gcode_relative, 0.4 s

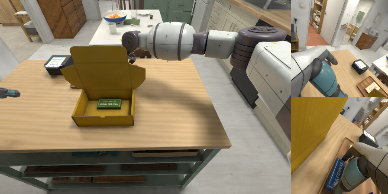R 816 -121 22, 1 -1 -100, 41 91 0, 77, tips 21 -9 153, 21 124 154, 9 54 92. L 664 242 243, 54 -56 -62, -70 -71 4, 83, tips 21 14 152, 22 -125 154, 8 -54 93. Base. Camera 217 -33 515, 63 -28 -72, -41 -91 0

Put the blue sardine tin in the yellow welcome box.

T1 G91 G1 X0.2 Y0.4 Z0.8 A0.0 B0.0 C0.0 S73.8
T1 M100 (index) -0.2 -4.3 0.6
